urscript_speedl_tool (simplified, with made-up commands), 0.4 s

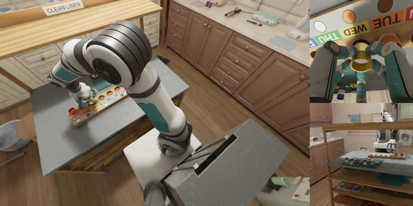R -405 596 398, -7 97 22, -84 -17 52, 34, tips 0 -26 146, 25 -8 146, 15 19 146, -14 20 146, -23 -8 146. Base. Camera 676, 0 85 52, 100 0 0

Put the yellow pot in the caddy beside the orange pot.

speedl(in_tool([0.001, -0.004, 0.021, 0.05, 0.02, 0.00]), a=5)
rq_move(224)
set_thumb([0.000, 0.000, 0.000])
set_index([0.000, 0.000, 0.000])
set_middle([0.000, 0.000, 0.000])
set_ring([0.000, 0.000, 0.000])
set_little([0.000, 0.000, 0.000])
set_base([0.000, 0.000, 0.000])
